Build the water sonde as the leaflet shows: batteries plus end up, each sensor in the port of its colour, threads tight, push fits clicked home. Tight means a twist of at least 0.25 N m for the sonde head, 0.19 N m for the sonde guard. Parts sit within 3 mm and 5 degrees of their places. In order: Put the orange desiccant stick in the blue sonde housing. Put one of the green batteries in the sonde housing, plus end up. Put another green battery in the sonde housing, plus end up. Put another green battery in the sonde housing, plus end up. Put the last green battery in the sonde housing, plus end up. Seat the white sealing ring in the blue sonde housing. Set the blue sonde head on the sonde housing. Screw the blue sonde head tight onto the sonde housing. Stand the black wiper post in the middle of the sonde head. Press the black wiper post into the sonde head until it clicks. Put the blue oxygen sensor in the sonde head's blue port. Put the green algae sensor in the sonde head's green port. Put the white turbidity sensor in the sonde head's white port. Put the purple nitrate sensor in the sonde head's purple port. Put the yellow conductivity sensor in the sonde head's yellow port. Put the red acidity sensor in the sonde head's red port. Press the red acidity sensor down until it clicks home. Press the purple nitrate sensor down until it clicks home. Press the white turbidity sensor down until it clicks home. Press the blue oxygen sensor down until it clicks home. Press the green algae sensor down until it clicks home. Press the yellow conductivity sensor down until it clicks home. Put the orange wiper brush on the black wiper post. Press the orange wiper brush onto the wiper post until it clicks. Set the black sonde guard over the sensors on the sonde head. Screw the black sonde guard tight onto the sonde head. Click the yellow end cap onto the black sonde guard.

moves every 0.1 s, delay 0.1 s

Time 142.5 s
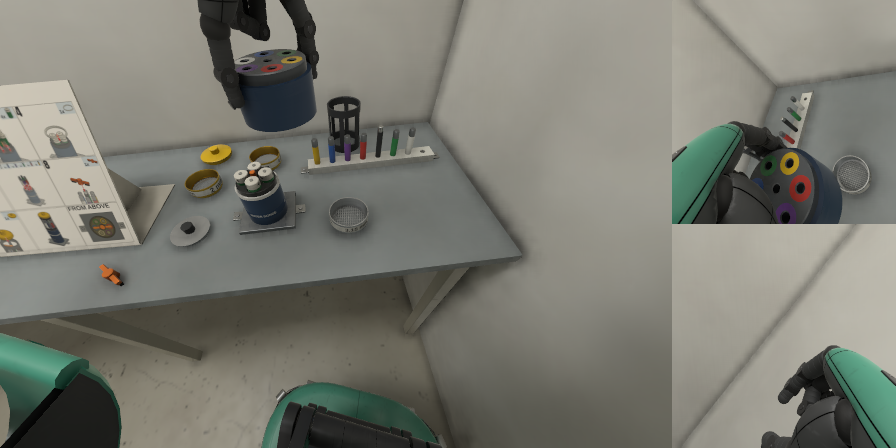C551 R542425313513582556519442580017t515524624i515570626m506543574r490540566l478539560e564477258 L481523318500600500432500426080t515500625i524405626m506404625r490457556l478458550e390511280 E513538

L496488501500494500500
L493479504501487500500
L489479507501478500500
L486489509500472500500
L483498510500468500500
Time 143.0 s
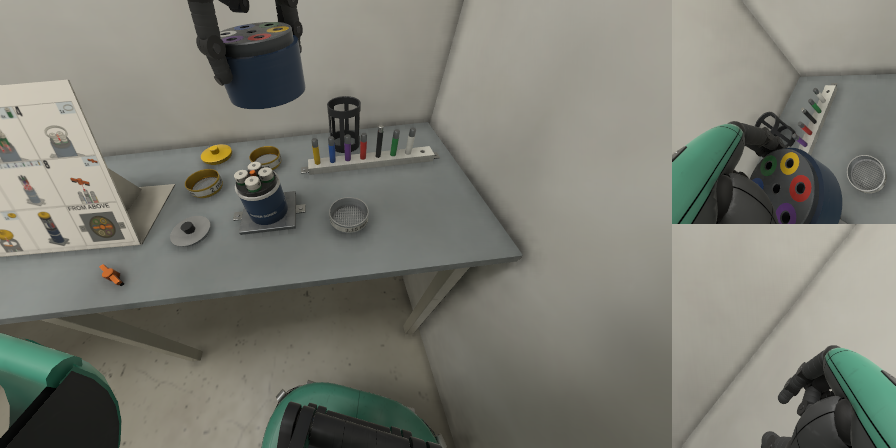C551 R542425313513582556518442580017t515524624i515570626m506543574r490540566l478539560e564477258 L478517320500600500450500413080t515500625i524405626m506404625r490457556l478458550e392509281 E513538

L483505511500468500500
L483509511500468500500e503494500
L483512511500467501500e504493501
L483515510500467501500
L484519510500467501500
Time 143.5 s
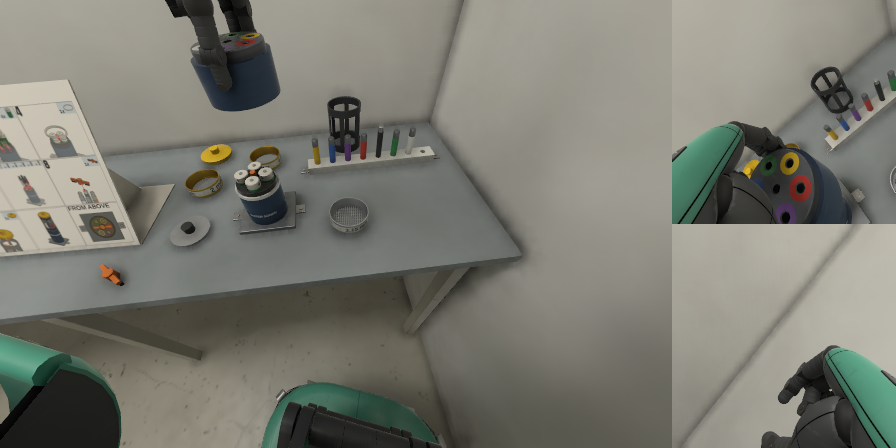C551 R542425313513582556518442580017t515524624i515570626m506543574r490540566l478539560e564477258 L469521326500600500505500400080t515500625i524405626m506404625r490457556l478458550e393506281 E513538

L484523511500468501500e506496504
L484526511500468501500e505490500
L483531511500467500500e505489499
L484537510500468500500e507490501
L486544509500473500500e506499505
